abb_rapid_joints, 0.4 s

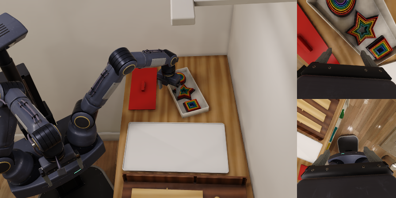R joints 92 -49 94 77 29 98 8, 377 7 311, 0 0 -100, 0 -100 0, 110. L joints 54 21 -47 88 20 58 11, 68 662 70, 0 0 -100, 91 41 0, 94. Torso joints 503. Base. Camera 1091 2 1358, -60 31 -74, 53 84 -8
T_ROB_R: MoveAbsJ [92.3,-49.1,94.4,77.2,29.2,98.4,7.9], vmax, fine, tool0;
T_ROB_R: g_MoveTo 110.0;
T_ROB_L: MoveAbsJ [53.8,20.9,-47.0,87.6,20.2,58.4,10.6], vmax, fine, tool0;
T_ROB_L: g_MoveTo 94.1;
Set_torso [502.6];
Set_base [0.0,0.0,0.0];

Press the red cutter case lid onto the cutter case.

T_ROB_L: MoveAbsJ [61.2,16.9,-43.9,92.6,19.0,56.0,-13.7], vmax, fine, tool0;
Set_base [0.0,0.1,0.0];
